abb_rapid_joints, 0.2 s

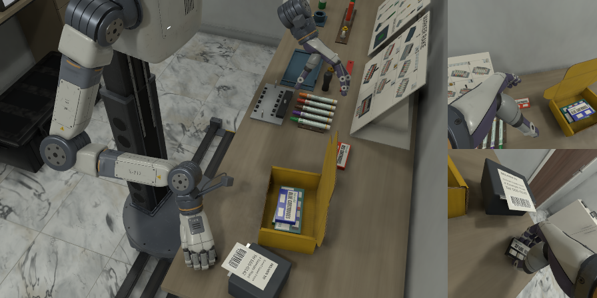R joints -14 27 -8 111 -9 -74 64, 413 -359 15, 0 0 -100, 72 -69 0, 42, tips 15 16 125, 21 73 126, 4 73 126, -12 73 122, -27 75 109. L joints 58 55 -75 130 28 -67 108, 503 118 260, 16 -50 -85, -95 -30 -1, 96, tips 15 17 121, 21 -110 122, 4 -110 123, -13 -111 119, -28 -108 100. Torso joints 819. Base. Camera 720 -780 986, -34 58 -74, 86 51 0
T_ROB_R: MoveAbsJ [-13.7,26.9,-7.5,110.6,-8.7,-73.7,63.7], vmax, fine, tool0;
T_ROB_R: g_MoveTo 41.6;
T_ROB_R: Set_thumb [15.1,16.2,125.0];
T_ROB_R: Set_index [21.0,73.1,125.6];
T_ROB_R: Set_middle [4.0,72.7,125.8];
T_ROB_R: Set_ring [-12.5,73.0,121.9];
T_ROB_R: Set_little [-27.2,75.5,109.3];
T_ROB_L: MoveAbsJ [58.1,55.4,-75.1,130.0,27.9,-66.6,108.4], vmax, fine, tool0;
T_ROB_L: g_MoveTo 96.0;
T_ROB_L: Set_thumb [15.4,16.7,121.2];
T_ROB_L: Set_index [20.8,-110.0,121.9];
T_ROB_L: Set_middle [4.0,-110.3,123.5];
T_ROB_L: Set_ring [-12.9,-111.1,119.5];
T_ROB_L: Set_little [-28.4,-108.4,99.6];
Set_torso [818.7];
Set_base [0.0,0.0,0.0];

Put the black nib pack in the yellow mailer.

T_ROB_R: MoveAbsJ [-13.7,26.9,-7.5,110.5,-8.7,-73.6,63.7], vmax, fine, tool0;
T_ROB_R: g_MoveTo 26.5;
T_ROB_R: Set_thumb [15.1,23.2,124.0];
T_ROB_R: Set_index [21.0,69.1,124.6];
T_ROB_R: Set_middle [4.0,71.7,124.8];
T_ROB_R: Set_ring [-12.5,72.1,121.9];
T_ROB_R: Set_little [-27.1,69.6,109.2];
T_ROB_L: Set_thumb [15.2,16.6,121.2];
T_ROB_L: Set_index [20.8,-110.6,121.8];
T_ROB_L: Set_middle [4.1,-110.2,123.8];
T_ROB_L: Set_ring [-12.9,-111.3,119.4];
T_ROB_L: Set_little [-27.9,-107.7,100.3];
Set_base [0.0,-0.2,0.0];
